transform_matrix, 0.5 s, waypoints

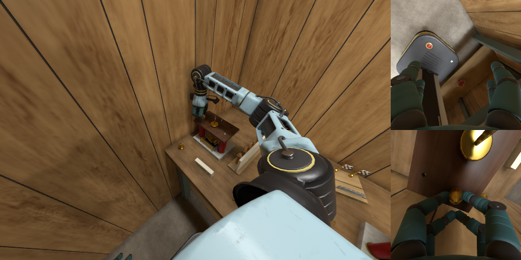R 504 -440 933, 0 0 -100, -44 90 0, 17, tips 18 -17 130, 19 17 131, -19 5 127, -19 -6 128. L 239 171 709, 11 -37 -92, 67 -65 34, 112, tips 19 66 131, 19 -66 131, -19 -66 131, -19 66 131. Base. Head -42 45. Camera 112 -56 1374, 53 -47 -71, -67 -74 0
right matrix: -0.899 -0.439 0.001 0.504 -0.439 0.899 0.004 -0.440 -0.003 0.003 -1.000 0.933; gripper: 0.017; thumb: 0.018 -0.017 0.130; index: 0.019 0.017 0.131; middle: -0.019 0.005 0.127; ring: -0.019 -0.006 0.128
left matrix: 0.731 0.674 0.109 0.239 0.658 -0.654 -0.374 0.171 -0.181 0.345 -0.921 0.709; gripper: 0.112; thumb: 0.019 0.066 0.131; index: 0.019 -0.066 0.131; middle: -0.019 -0.066 0.131; ring: -0.019 0.066 0.131
base: 0.000 0.000 0.000
head: -0.731 0.784

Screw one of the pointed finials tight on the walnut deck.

right matrix: -0.651 -0.759 0.001 0.500 -0.759 0.651 0.002 -0.433 -0.003 0.001 -1.000 0.933; gripper: 0.023; thumb: 0.019 -0.020 0.131; index: 0.019 0.020 0.131; middle: -0.019 0.008 0.128; ring: -0.019 -0.010 0.128
left matrix: 0.733 0.671 0.113 0.239 0.656 -0.654 -0.377 0.171 -0.179 0.350 -0.920 0.710
base: 0.000 0.000 0.001
